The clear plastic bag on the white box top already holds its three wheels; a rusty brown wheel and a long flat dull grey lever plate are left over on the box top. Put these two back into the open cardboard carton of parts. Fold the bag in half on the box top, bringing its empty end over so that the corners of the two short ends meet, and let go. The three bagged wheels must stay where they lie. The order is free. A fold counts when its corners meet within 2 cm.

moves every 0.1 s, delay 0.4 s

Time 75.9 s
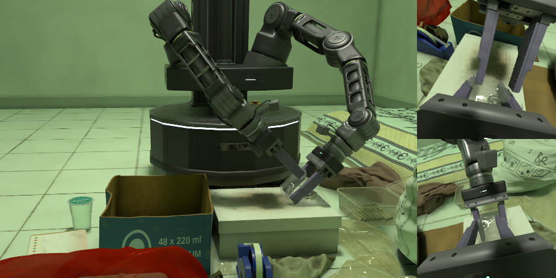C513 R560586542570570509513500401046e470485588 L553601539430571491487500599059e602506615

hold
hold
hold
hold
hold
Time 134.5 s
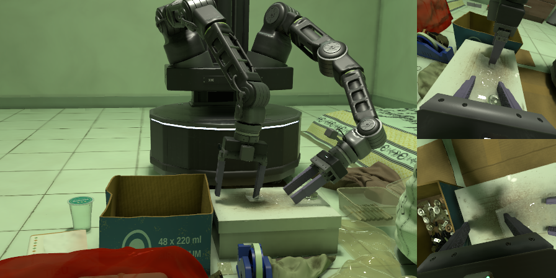C513 R517601536486599498598514513092e492480591 L553601539421561490487500599059e598514616

hold
hold
hold
hold
hold
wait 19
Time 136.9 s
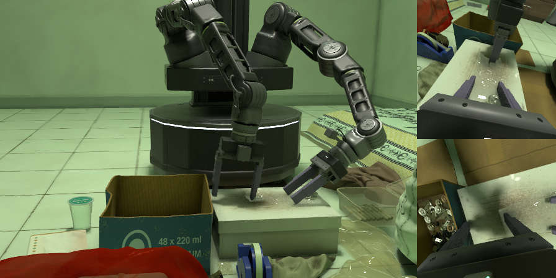C513 R516601536486599498598514513092e491479591 L553601539421561490487500599059e598514616

hold
hold
hold
hold
hold
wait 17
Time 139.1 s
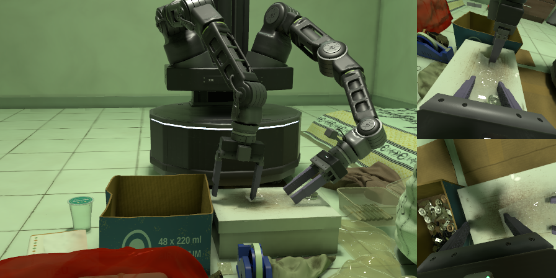C513 R516601536486599498598514513092e491479591 L553601539421561490487500599059e598514616

hold
hold
hold
hold
hold
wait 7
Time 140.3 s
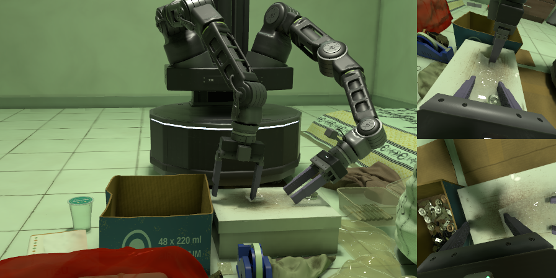C513 R516601536486599498598514513092e491479591 L553601539421561490487500599059e598514616

hold
hold
hold
hold
hold
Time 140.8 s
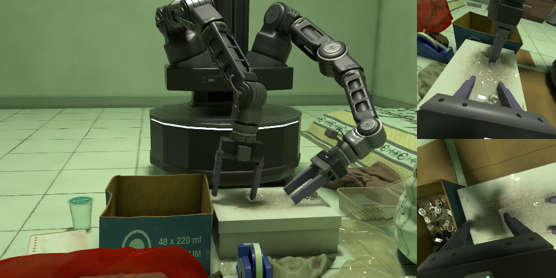C513 R516601536486599498598514513092e491479591 L553601539421561490487500599059e598514616

hold
hold
hold
hold
hold
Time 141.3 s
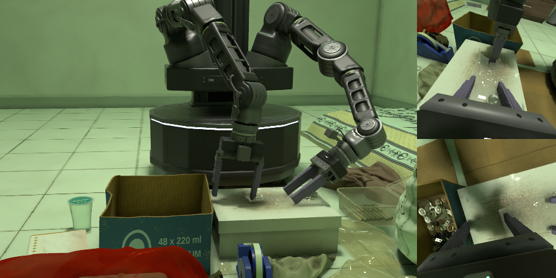C513 R516601536486599498598514513092e491479591 L553601539421561490487500599059e598514616

hold
hold
hold
hold
hold
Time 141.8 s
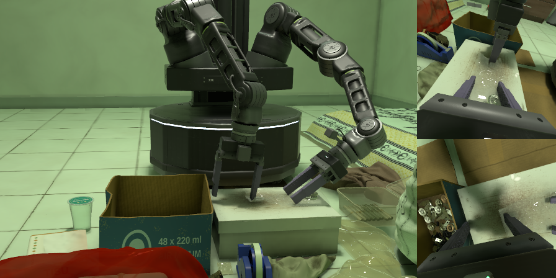C513 R516601536486599498598514513092e491479591 L553601539421561490487500599059e598514616

hold
hold
hold
hold
hold
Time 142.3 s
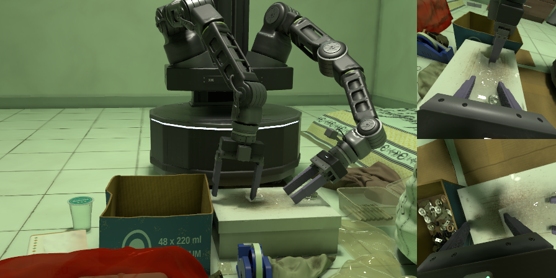C513 R516601536486599498598514513092e491479591 L553601539421561490487500599059e598514616

R504487500500500498500
R509475500500500495460
R516471496500500490460
R521475493501500486460
R528481490501500484460
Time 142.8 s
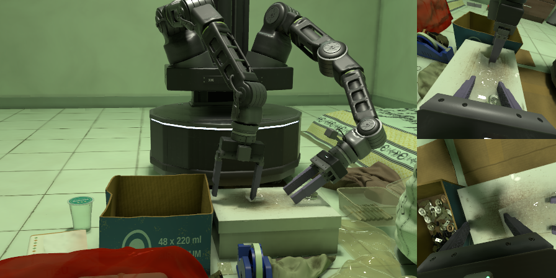C513 R516601536486599498598514513092e491479591 L553601539421561490487500599059e598514616

R534490489501500483460
R540499489501501483460
R543506490501501483460
R539509492500500485460
R531507493500500488468
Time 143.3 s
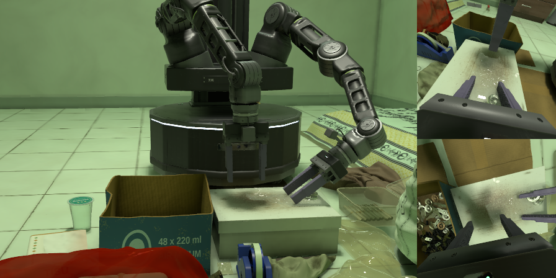C513 R526588534507600499599494513068e483470590 L553601539421561490487500599059e597514616

R518504496
R506502499500500498500
R501501500
R500501500500500500492
R500501500
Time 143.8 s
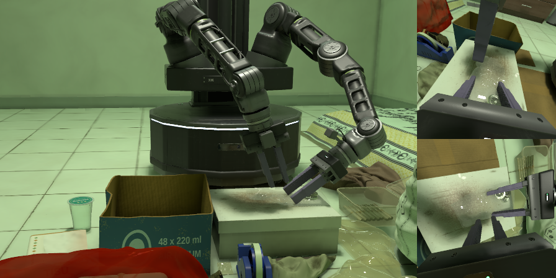C513 R547590529534594501593466512023e482484589 L553601539421561490487500599059e598514616

R500503500
R500511500
R501520500
R501524500
R501522500
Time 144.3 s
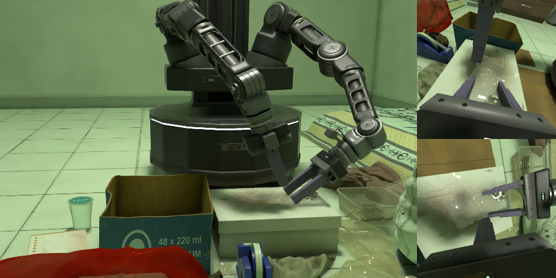C513 R548590529536593501593464512000e483485589 L553601539421561490487500599059e598514616

R498517500500500501500
R494512499499500503500
R487507497499500505500
R481503496499500507500
R478502496500500509500
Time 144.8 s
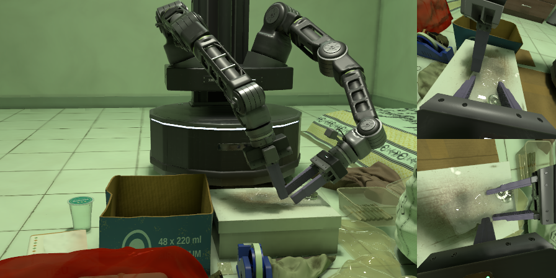C513 R548599529536593501593464512000e486495591 L553601539421561490487500599059e598514616

R477502497500500509500
R478502498500500508500
R477502497499500508500
R477502496499500508500
R480500498500500507500
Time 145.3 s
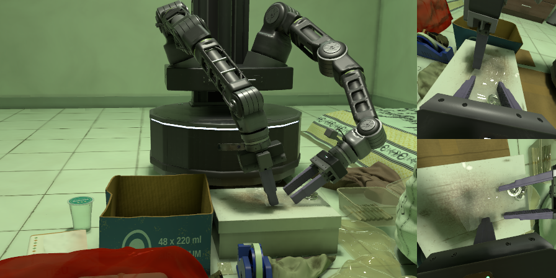C513 R541603527527596500596474512000e487496591 L553601539421561490488500599059e597514616

R485494500501500507500
R491485502501500506500
R499478508501500504500
R505475514501499503500
R508476516e497467499
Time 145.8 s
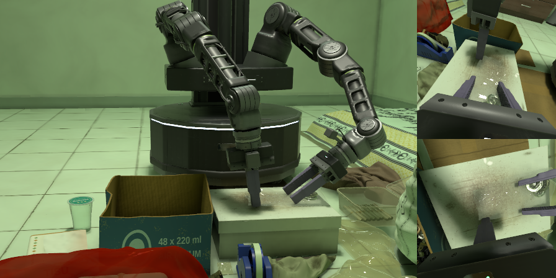C513 R529603526513599500598487512000e487493591 L553601539421561490488500599059e597514616

R508480515500500502500
R505489509
R502497503
hold
hold
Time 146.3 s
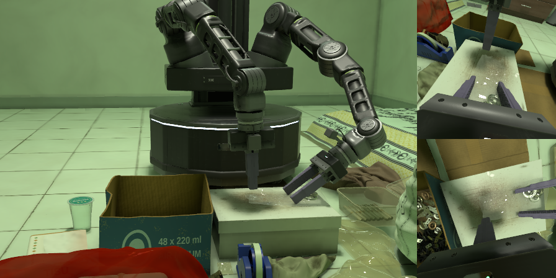C513 R529592531506600501599494513000e486478590 L553601539421561490487500599059e597514616

hold
hold
R500500500
hold
hold
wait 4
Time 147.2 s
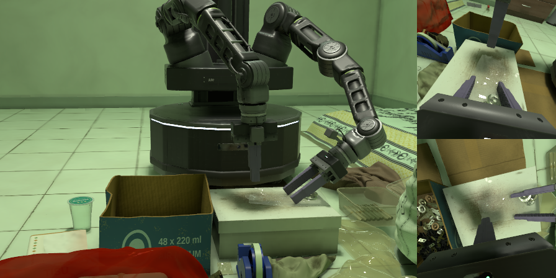C513 R530589533505600501599495512000e486474590 L553601539421561490488500599059e597514616

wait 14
R512503508500500498500
R524505517501500496500
R531507523501500495500
R532510524500500494500
R526516519500500496500
R517522511
R510523506
R504520503
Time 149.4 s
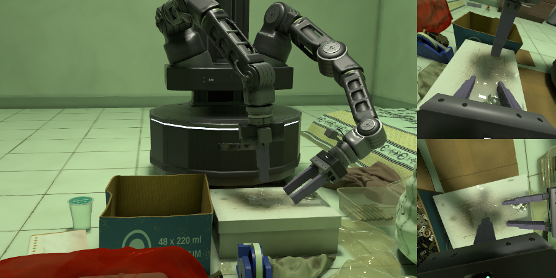C513 R538591540510600501599490512000e488473591 L553601539421561490487500599059e597514616

R497514500
R491509500
R486504499500500501500
R481502499500500502500
R479501499500500502500
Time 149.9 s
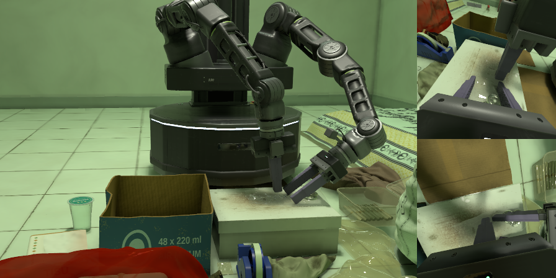C513 R547601546513599502598487512000e493480592 L553601539421561490487500599059e597514616

R479501499500500502500
R479501499500500502500
R479501500
R479501500500500501500
R480500499
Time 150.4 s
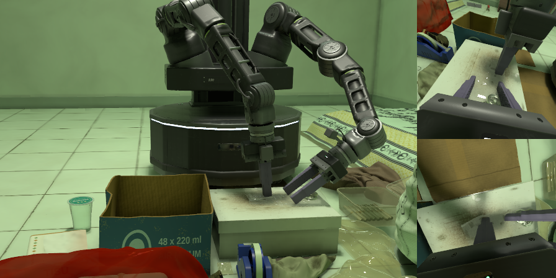C513 R539603546512599501599488512000e489479591 L553601539421561490487500599059e597514616

R484495499
R487489497
R492482494500500498500
R495478491501500495500
R496476487501500493500
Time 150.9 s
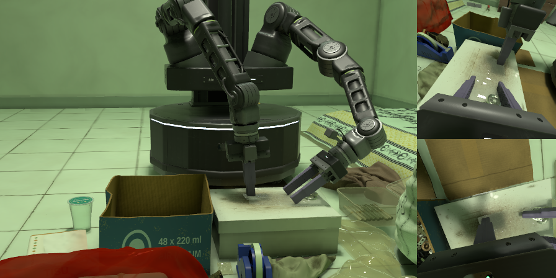C513 R527603545510600501599490512000e484475589 L553601539421561490487500599059e597514616

R497478486501500492500
R498486491501500495500
hold
hold
R500501500
